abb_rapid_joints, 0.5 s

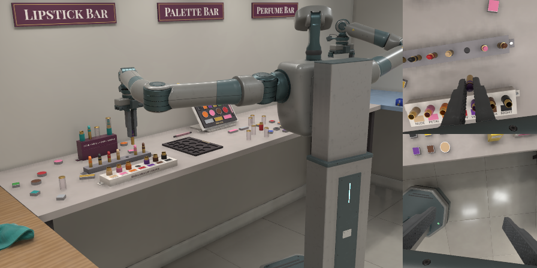R joints 161 80 -131 120 -65 110 -139, 381 -475 308, 0 0 -100, 0 -100 0, 128. L joints 101 89 -93 94 -90 97 20, 450 674 143, 0 1 -100, 26 -97 -1, 13. Torso joints 686. Base. Camera -1314 1193 622, 87 -42 -26, -45 -89 -3
T_ROB_R: MoveAbsJ [161.2,79.7,-130.8,120.4,-65.1,109.9,-139.2], vmax, fine, tool0;
T_ROB_R: g_MoveTo 128.0;
T_ROB_L: MoveAbsJ [100.5,88.9,-92.8,93.7,-89.9,97.4,19.9], vmax, fine, tool0;
T_ROB_L: g_MoveTo 13.2;
Set_torso [686.0];
Set_base [0.0,0.0,0.0];

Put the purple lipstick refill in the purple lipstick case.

T_ROB_R: MoveAbsJ [161.0,79.6,-130.9,120.3,-65.2,109.7,-139.3], vmax, fine, tool0;
T_ROB_L: MoveAbsJ [103.6,101.3,-93.5,110.0,-89.2,100.3,23.9], vmax, fine, tool0;
T_ROB_L: g_MoveTo 0.3;
